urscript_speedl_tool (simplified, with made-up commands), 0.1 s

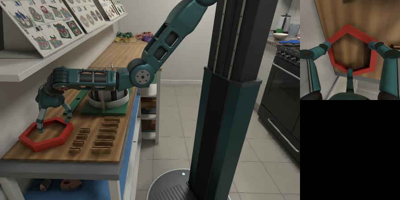R -406 451 670, -26 96 7, 77 25 -58, 106, tips 0 -62 152, 53 31 152, -53 31 152. Base. Camera 527, 0 47 88, 100 0 0

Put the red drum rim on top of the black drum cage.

speedl(in_tool([-0.081, 0.011, 0.021, -0.02, -0.13, -0.21]), a=5)
rq_move(66)
set_thumb([0.000, 0.000, 0.000])
set_index([0.000, 0.000, 0.000])
set_middle([0.000, 0.000, 0.000])
set_base([0.000, 0.000, 0.00])
